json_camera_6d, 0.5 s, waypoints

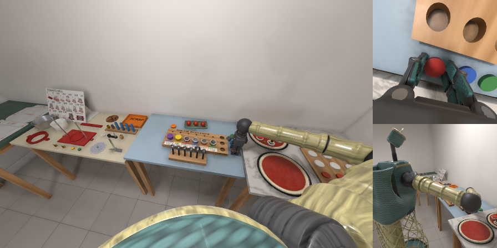R 340 183 880, 0 75 66, 18 -65 74, 45. Base. Head -24 41. Camera 740, 0 -75 -66
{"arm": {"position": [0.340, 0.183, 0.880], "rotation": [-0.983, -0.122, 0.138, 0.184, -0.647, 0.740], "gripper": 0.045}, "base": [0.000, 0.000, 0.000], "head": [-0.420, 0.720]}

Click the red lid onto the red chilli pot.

{"arm": {"position": [0.338, 0.173, 0.871], "rotation": [-0.982, -0.124, 0.142, 0.188, -0.648, 0.738], "gripper": 0.034}, "base": [0.000, 0.000, 0.000], "head": [-0.419, 0.720]}
